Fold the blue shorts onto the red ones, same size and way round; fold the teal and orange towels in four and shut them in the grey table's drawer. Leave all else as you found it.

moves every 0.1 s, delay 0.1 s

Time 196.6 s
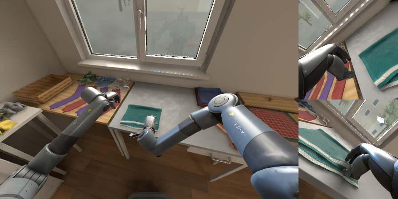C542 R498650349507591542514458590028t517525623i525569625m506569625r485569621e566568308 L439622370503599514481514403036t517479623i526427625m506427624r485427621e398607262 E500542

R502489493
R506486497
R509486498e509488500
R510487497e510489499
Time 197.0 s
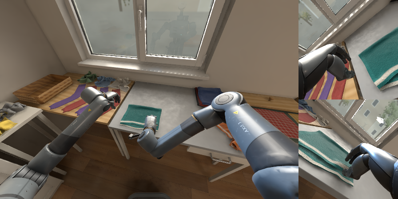C542 R499645346507591541514458590028t517524623i525569625m506569625r485569621e568566308 L439622370503599514481514403036t517479623i526427625m506427624r485427621e398607262 E500542

R512488496e512491498
R513490497e512490498
R514491497499500500500e514489497
R514491497497500501500e515488496
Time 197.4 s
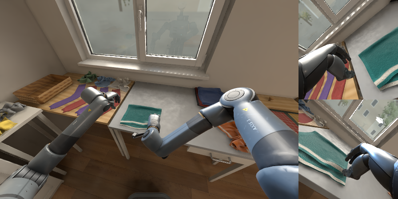C542 R504641345507591542514458590028t517524623i525569625m506569625r485569621e574561308 L439623370503599514481514403036t517479623i526427625m506427624r485427621e398607262 E500542

R514492498495500501500
R515493498495500501500
R516493499495500500500
R516494499496500500500
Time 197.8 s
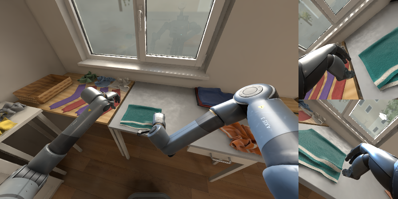C542 R510637343506593536514464592028t517524623i525569625m506569625r485569621e581556305 L439622370503599514481514403036t517479623i526427625m506427624r485427621e398607262 E500542

R515494499496500501500
R516494499496501501500
R516495500496500501500e515486491
R516496500495500500500e513487491
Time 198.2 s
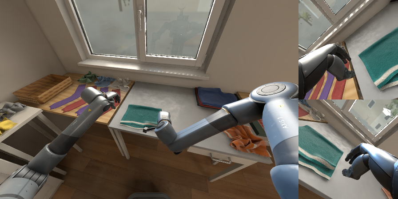C542 R518634343505595529515470594028t517524623i525569625m506569625r485569621e589552301 L439622370503599514481514403036t517479623i526427625m506427624r485427621e398607262 E500542

R517496500495500500500e515490489
R517497500496500501500
R517498500496500501500
R517498500496500501500
